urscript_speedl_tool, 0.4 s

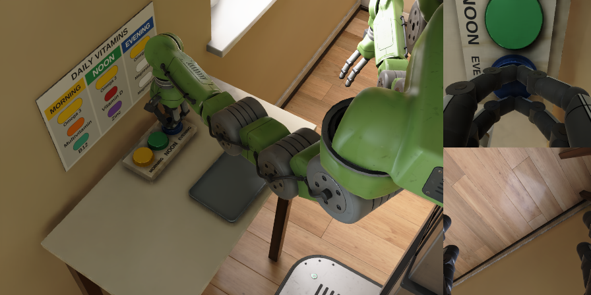R 450 1153 1159, 0 100 0, -93 0 -38, 126, tips 18 -74 147, 18 74 147, -18 74 147, -18 -74 147. L -141 1091 918, -2 100 0, -84 -2 55, 0, tips 18 4 146, 18 -5 146, -18 -7 145, -18 3 145. Base. Camera 1144, 0 80 60, 100 0 0

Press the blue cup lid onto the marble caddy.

speedl(in_tool([0.000, 0.000, 0.000, 0.00, 0.00, 0.00]), a=5) # right
rq_move(0) # right
set_thumb([0.000, 0.000, 0.000]) # right
set_index([0.000, 0.000, 0.000]) # right
set_middle([0.000, 0.000, 0.000]) # right
set_ring([0.000, 0.000, 0.000]) # right
speedl(in_tool([-0.001, -0.002, -0.015, 0.00, 0.00, 0.00]), a=5) # left
rq_move(255) # left
set_thumb([0.000, 0.000, 0.000]) # left
set_index([0.000, 0.000, 0.000]) # left
set_middle([0.000, 0.000, 0.000]) # left
set_ring([0.000, 0.000, 0.000]) # left
set_base([0.000, 0.000, 0.000])
